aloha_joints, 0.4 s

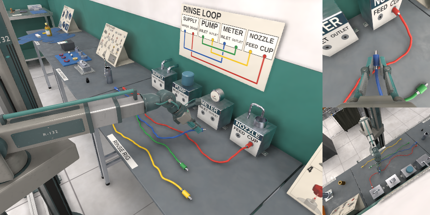R joints -61 90 87 80 -18 -51 27, 474 645 90, 52 43 -74, 65 -76 0, 16. Torso joints 619. Base. Camera 800 -63 726, -50 66 -56, 79 61 0
[-1.058, 1.570, 0.087, 0.080, -0.310, -0.886, 0.466, 0.17, 0.619, 0.000, 0.000, 0.000]

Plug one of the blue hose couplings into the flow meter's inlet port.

[-1.075, 1.558, 0.096, 0.089, 0.151, -0.828, -0.219, 0.01, 0.619, 0.000, 0.000, 0.000]
